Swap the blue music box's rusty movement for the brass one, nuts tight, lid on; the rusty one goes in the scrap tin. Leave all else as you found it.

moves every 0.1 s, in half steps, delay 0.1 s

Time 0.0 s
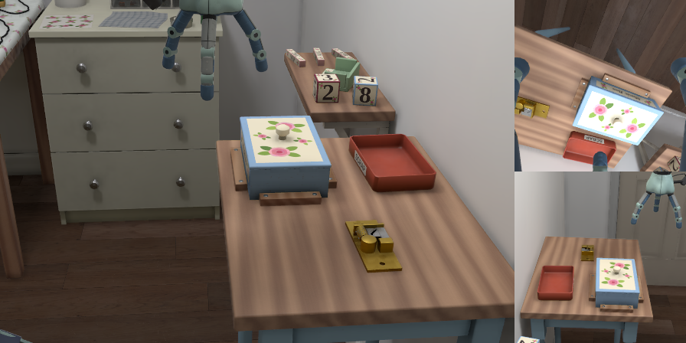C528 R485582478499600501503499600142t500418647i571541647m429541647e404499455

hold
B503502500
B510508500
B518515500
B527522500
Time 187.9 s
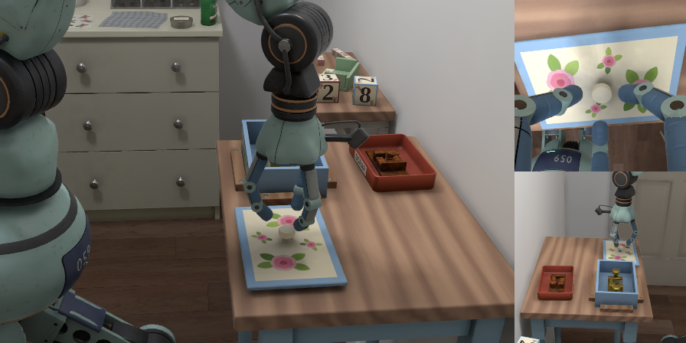C528 R514624445500600500451500413041t500472646i525514647m475514647e453505470

R499526502t500511500i489494500m511494500
Rt500503499i494496498m506497498
R500502500t500512494i483490489m517490490
Rt500521486i471484477m529484477
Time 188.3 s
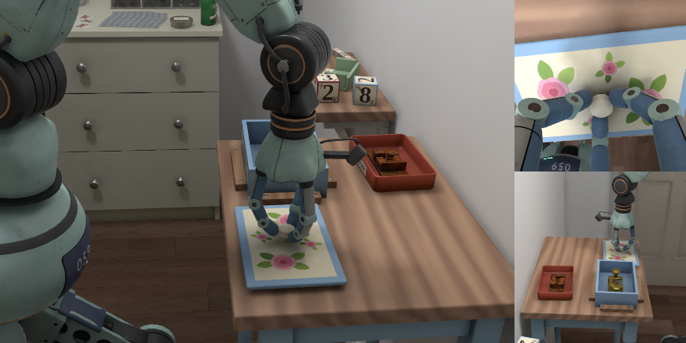C528 R513628445500600500451500413020t500482646i516509647m484508647e455506470

Rt500527482i466481470m534482471
R500484500t500526483i467482472m533483472
R500462500t500525484i467482473m533483473
R499438504
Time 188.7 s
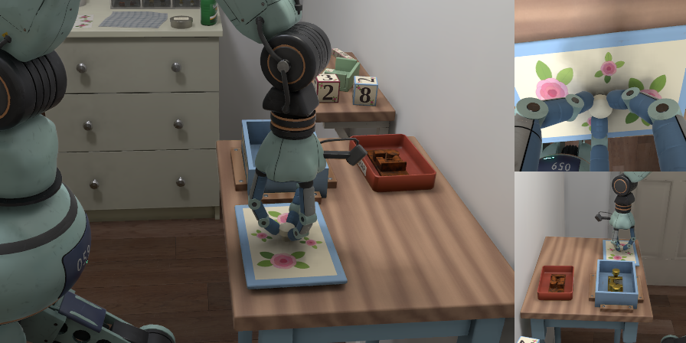C528 R514626446500600500451500413016t500484644i514508645m485508645e453505470

R501418513
R500428539t500527482i465480469m535481469
R500450573500502500500
R501478596
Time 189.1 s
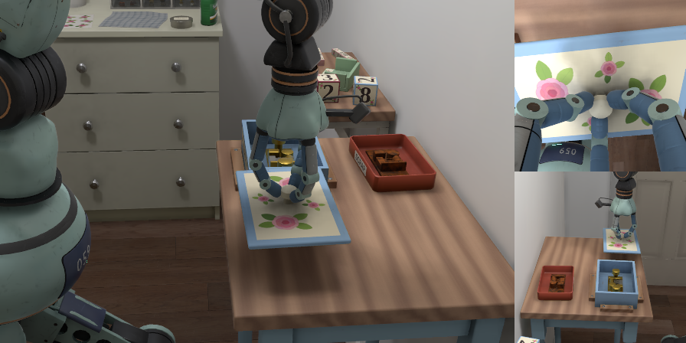C528 R514611452500600500450500413016t500484644i514508645m485507645e443500475

R501492603500502500500
R501498606
R501500603
R500500605503502500500
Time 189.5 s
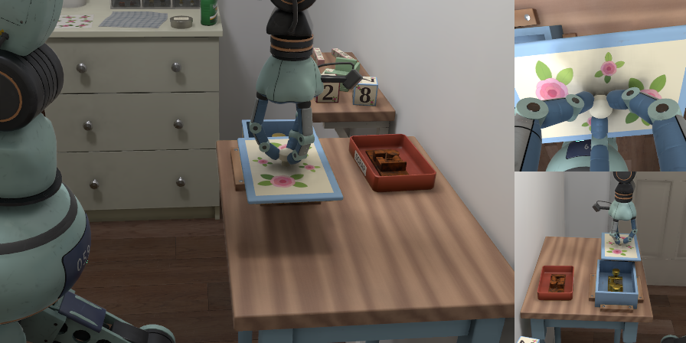C528 R514609474500600499449499414016t500485644i514508645m485507645e441499479

R501500603
R502502602
R501504596500502500500
R501508579
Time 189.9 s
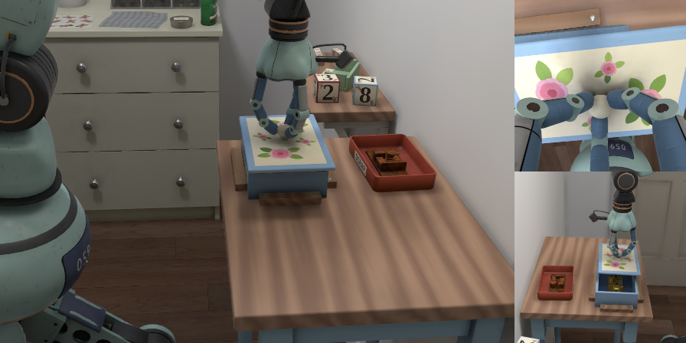C528 R513609496500600499448499414016t500485644i514508645m485507645e442500482

R500516552503502500500
R500514524
R500506507
R499502502
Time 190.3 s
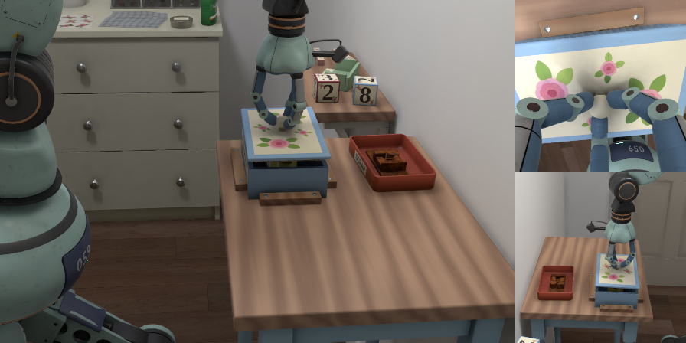C528 R513612505500600500447500415016t500485644i514508645m485507645e445501484

R500500500
hold
R500502500
R500506500
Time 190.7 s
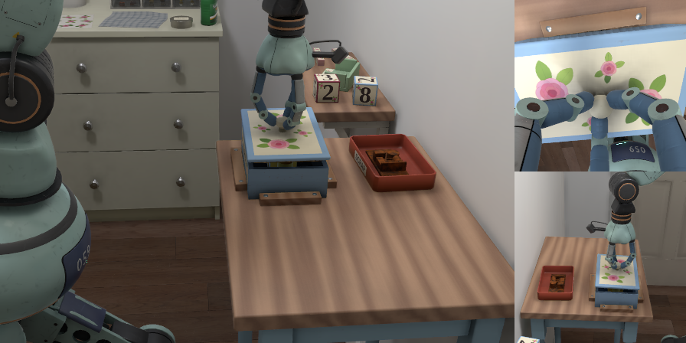C528 R513612506500600500447500415016t500485644i514508645m485507645e445501484

R500510500
R498510499500498500500
R498510499
R500510500
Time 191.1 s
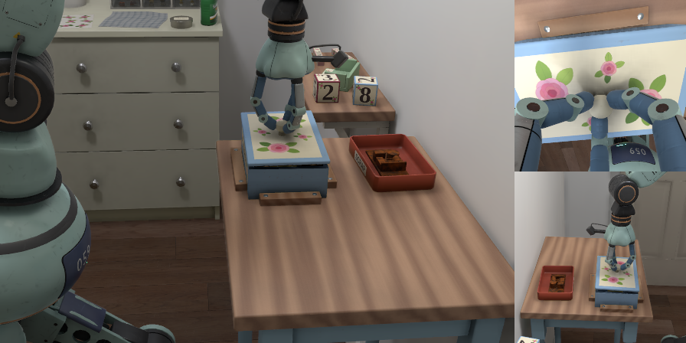C528 R513614506500600500448500415016t500485644i514508645m485507645e446501484

R500510500
R500510500i464481469m536481469
hold
R500506500
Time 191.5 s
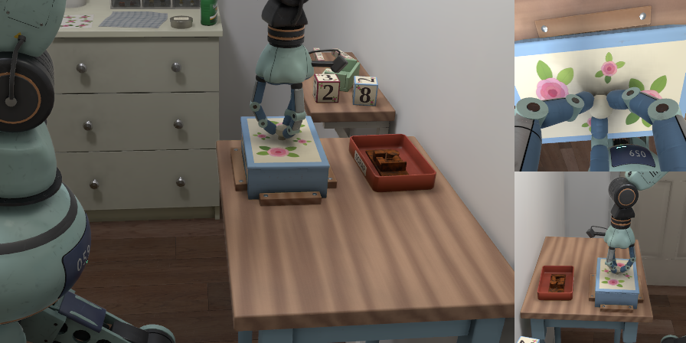C528 R513616506500600500448500415016t500484644i514508645m486507645e447502484

hold
hold
R500500500
hold
hold
hold
R500500500
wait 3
Rt500524484i467482473m533483473
R500502500t500512494i483491490m517491490
R500506500t500499500i500500501m500500501
Rt500497500i502501500m498501500
Rt500496500i503502500m497502500
Rt500493501i506504500m494504500
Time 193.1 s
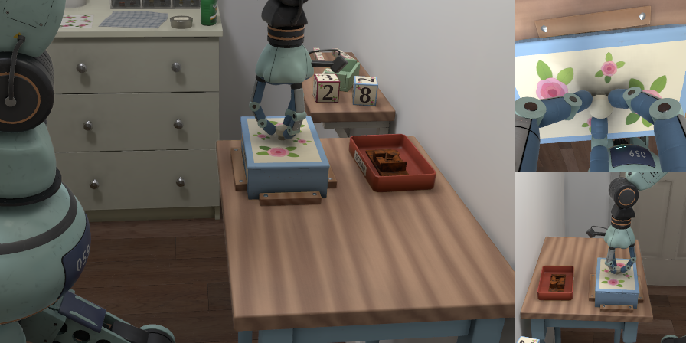C528 R513616506500600500448500415022t500481644i517509646m483509646e447502484

Rt500492502i507504501m494505501
Rt500495502i505503501
Rm498502501
hold
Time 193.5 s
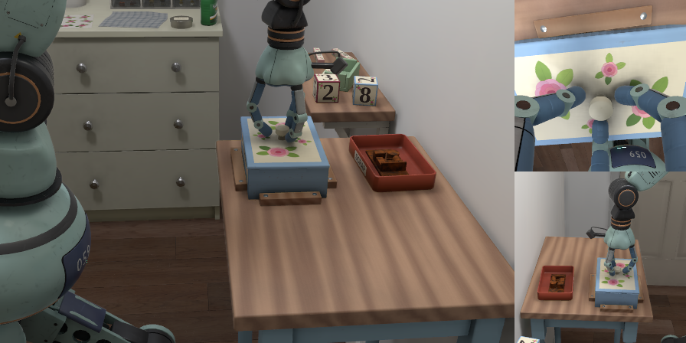C528 R513617506500600500448500415036t500474647i522513647m477513647e447502484

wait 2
R500498500
R500486500
R500470500
R496450499
R488432496t500498500i502501500m498501500
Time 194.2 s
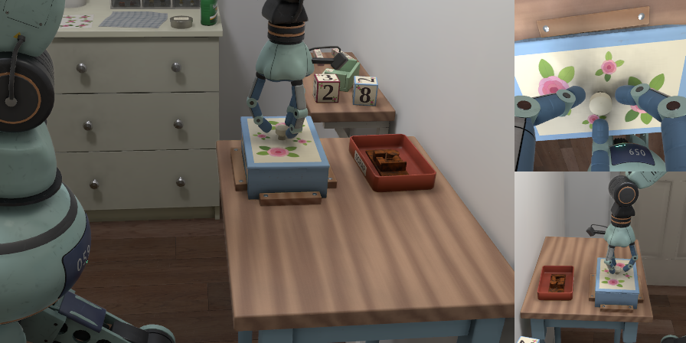C528 R513612506500600500448500415036t500474647i522513647m477513647e443500483

R471428492t500488500i510506500m490506500
R453432487t500488500i510506500
R444442483
R443450484
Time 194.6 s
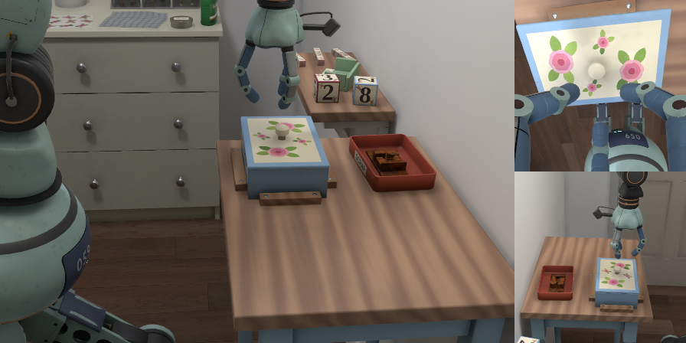C528 R506597504501600500448501415055t500464647i530517647m470518647e429496479

R455462488
R468474490
R482486495
hold
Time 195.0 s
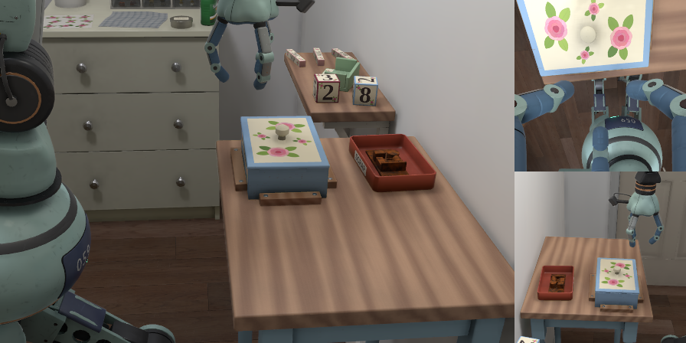C528 R497590501501600500448501414059t500462647i533519647m468519647e419495476

hold
hold
hold
hold
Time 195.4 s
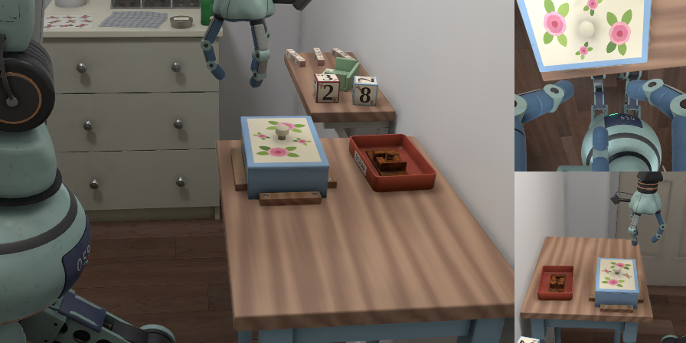C528 R496589501500600500448500414060t500462647i533519647m468519647e419495476

hold
hold
hold
hold
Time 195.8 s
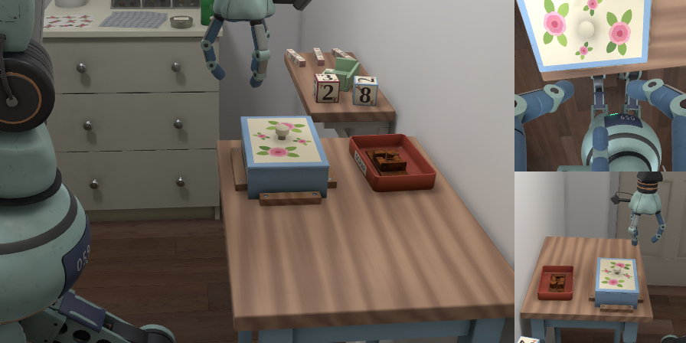C528 R496589501500600500448500414060t500462647i533519647m468519647e419495476

hold
hold
hold
hold
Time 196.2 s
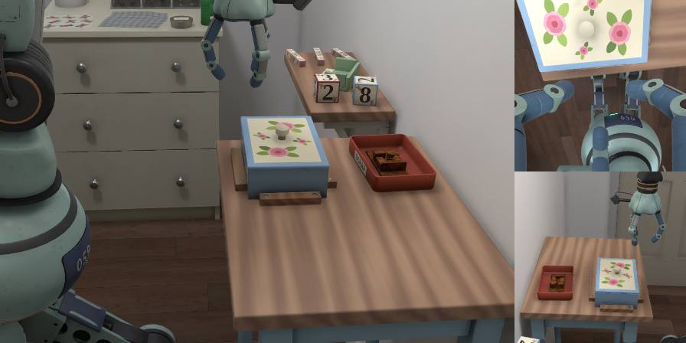C528 R496590501500600500448500414060t500462647i533519647m468519647e419495476

done
